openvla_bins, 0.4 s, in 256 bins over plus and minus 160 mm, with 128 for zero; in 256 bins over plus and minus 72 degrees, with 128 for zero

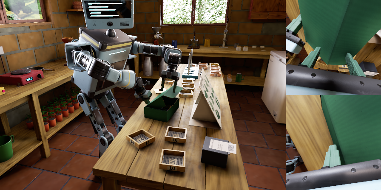R 42 68 1441, 42 71 56, 81 -2 -59, 0. L 164 -33 1331, -17 98 -2, 90 15 -42, 70. Base. Camera 1406, -2 -93 -37

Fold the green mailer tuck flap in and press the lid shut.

128 128 128 128 128 128 1 130 128 127 128 128 128 162 128 128 128
